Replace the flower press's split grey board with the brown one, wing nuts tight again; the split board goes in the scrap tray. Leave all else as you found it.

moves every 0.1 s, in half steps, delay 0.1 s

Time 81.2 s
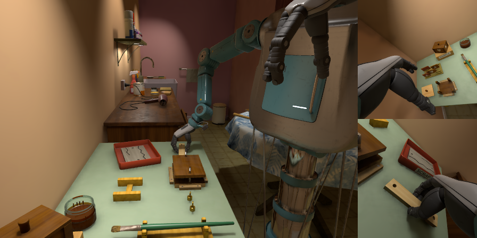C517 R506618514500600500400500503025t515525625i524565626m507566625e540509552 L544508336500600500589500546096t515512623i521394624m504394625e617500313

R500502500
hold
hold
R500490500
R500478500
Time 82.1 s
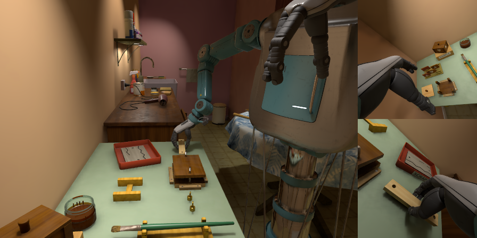C517 R506610514500600500400500502025t514525625i524565626m507566625e540500555 L544508336500600500589500546096t515512623i521394624m504394625e617500313

R503416470500496500500
R505428444
R506456420500496500500
R507482408500496500500t504522494i498488496
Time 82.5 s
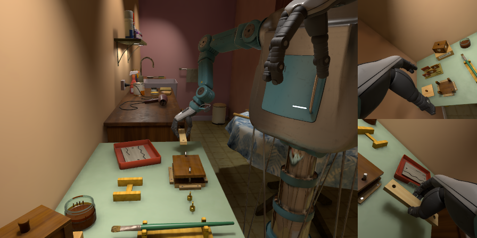C517 R507593504500600500400500499025t514525625i524565626m507566625e540494556 L544508336500600500589500546096t515512623i521394624m504394625e617500313

R509496399500496500500
R511498397500496500500
R509500397500496500500e474576451
R509500397498496500500e473574441
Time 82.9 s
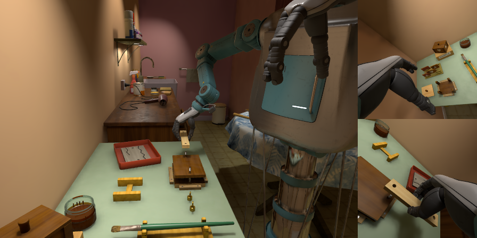C517 R509592485500600500400500497025t515525625i524565626m507566625e535510548 L544508337500600500589500546096t515512623i521394624m504394625e617500313

R509502397498496500500e477574435
R509504401500496500500e481570431
R508512420500496500500e485558437
R505520442
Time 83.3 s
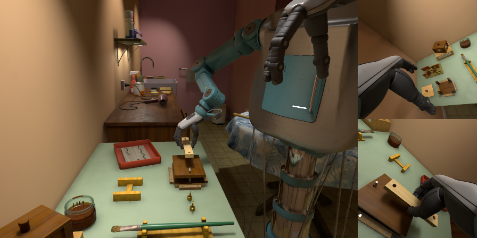C517 R511593462500600500400500494025t515525625i524565626m507566625e531524534 L544508336500600500589500546096t515512623i521394624m504394625e617500313

R503522470
R502518492
R502512500
hold
